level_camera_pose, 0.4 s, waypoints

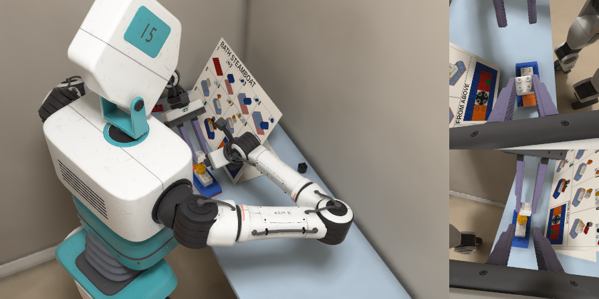R -2 1257 1098, -32 79 52, 85 0 52, 37. L -49 1324 1176, 36 77 -53, -82 0 -57, 31. Base. Camera 1433, 2 74 67, 100 -2 0
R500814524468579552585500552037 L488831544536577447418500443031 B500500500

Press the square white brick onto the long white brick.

L489832541534577446415500447021
